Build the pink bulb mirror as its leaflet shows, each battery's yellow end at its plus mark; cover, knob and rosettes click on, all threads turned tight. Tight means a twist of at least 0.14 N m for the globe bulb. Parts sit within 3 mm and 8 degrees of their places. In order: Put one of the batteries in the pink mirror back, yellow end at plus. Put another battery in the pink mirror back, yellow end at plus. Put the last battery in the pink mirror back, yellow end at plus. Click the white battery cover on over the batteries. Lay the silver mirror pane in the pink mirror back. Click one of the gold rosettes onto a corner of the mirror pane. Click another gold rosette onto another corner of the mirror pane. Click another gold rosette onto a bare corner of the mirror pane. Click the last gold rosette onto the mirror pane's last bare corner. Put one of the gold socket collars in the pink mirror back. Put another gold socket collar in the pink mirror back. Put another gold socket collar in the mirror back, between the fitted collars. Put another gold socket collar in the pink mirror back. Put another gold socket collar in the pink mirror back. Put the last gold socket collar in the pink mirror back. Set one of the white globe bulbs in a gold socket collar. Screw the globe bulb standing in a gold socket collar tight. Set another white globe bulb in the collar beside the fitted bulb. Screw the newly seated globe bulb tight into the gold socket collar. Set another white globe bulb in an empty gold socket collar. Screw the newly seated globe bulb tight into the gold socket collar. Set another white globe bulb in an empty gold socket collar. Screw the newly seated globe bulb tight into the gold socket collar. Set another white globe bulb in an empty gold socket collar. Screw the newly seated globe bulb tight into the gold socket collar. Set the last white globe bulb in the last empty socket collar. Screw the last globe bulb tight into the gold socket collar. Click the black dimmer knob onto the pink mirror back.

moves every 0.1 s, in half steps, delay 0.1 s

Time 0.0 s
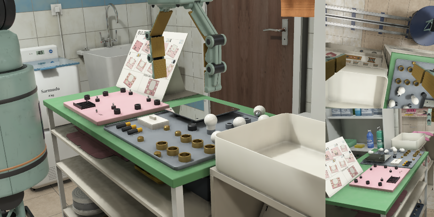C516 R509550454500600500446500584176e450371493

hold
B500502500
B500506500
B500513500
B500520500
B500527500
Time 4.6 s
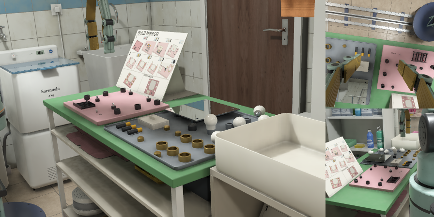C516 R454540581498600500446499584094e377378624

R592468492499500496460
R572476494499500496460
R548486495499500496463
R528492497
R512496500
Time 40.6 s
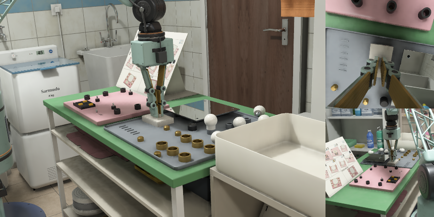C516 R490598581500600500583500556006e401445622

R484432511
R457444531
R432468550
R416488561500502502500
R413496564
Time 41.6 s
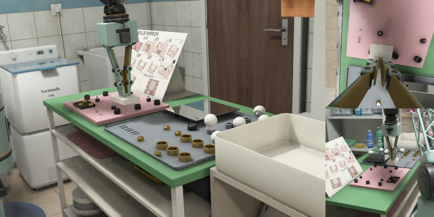C516 R457585605502600499584499555006e375418639

R413500564
R413500564503502504500
R413500564
R413498564
R414500561
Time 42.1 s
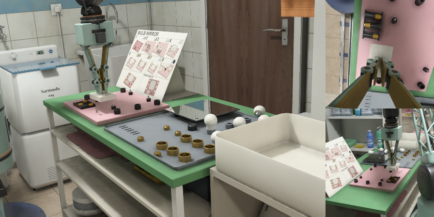C516 R434585622502600499584499554006e361408649

R418504559
R427508553503502504500
R454522535
R480534514
R496532503
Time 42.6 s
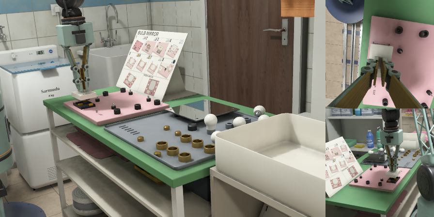C516 R416588635502600499585499553006e355404654

R500516500
hold
R502500500500500500500
hold
R500500500
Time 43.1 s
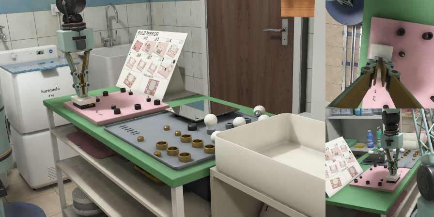C516 R416591635500600500585500553006e358406653

hold
hold
R502502500
R502506500
R500510500
R498512500
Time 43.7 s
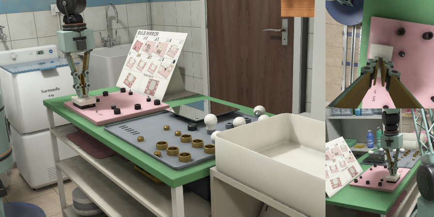C516 R416592635500600500585500553006e358406652

R500512500
R500510500
R500510500
R500510500
R500510500
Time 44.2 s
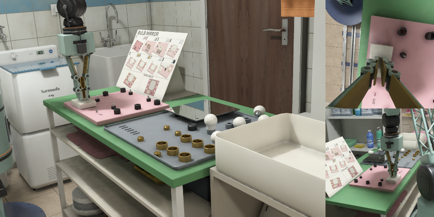C516 R416595635500600500585500553006e361407652

R500510500
R500512500
R500516500
R500518500
R500520500
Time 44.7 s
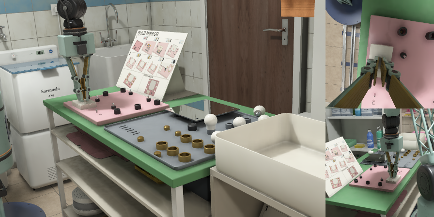C516 R416596635500600500585500553006e362408651

hold
R500514500
R500508500
R500504500
R500500500
hold
hold
R500500500500500500515
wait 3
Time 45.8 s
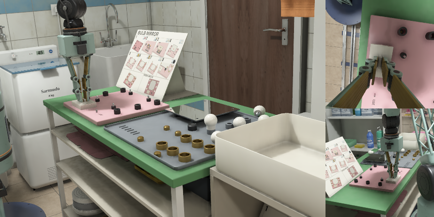C516 R416596635500600500585500553020e362408652

hold
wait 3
R500482500
R506466497502500500500
R526466479508502498500
R551482458516506499500
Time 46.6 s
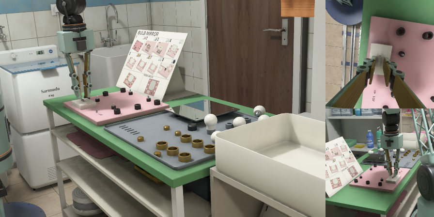C516 R417591635501600501585499553022e359406652

R572494439524508497500
R581498433527510493500
R584500429530508486500
R584500431531506482500
R584500429530506476500
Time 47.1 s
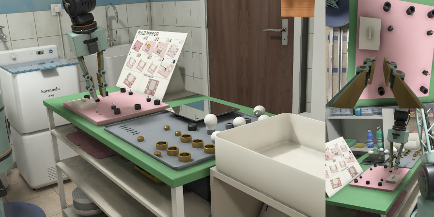C516 R438589617508596525587481545022e367415631

R586500430531506472500
R586500428530504466500
R586500430527504462500
R584500431527506458500
R584498429524506455500
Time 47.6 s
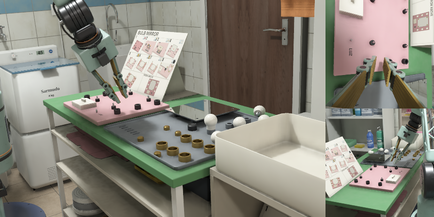C516 R460589599532582547579449534022e373429607

R586500428521506451500
R586498430519508450500
R586498428514510446500
R584498427512512445500
R586502428507514444500
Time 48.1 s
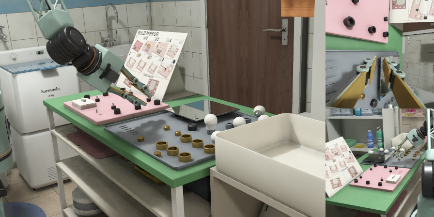C516 R480588582559559555556421524022e377444589

R583508433504514446500
R568522460500512459500
R546536487501510475500
R527534503
R513526506
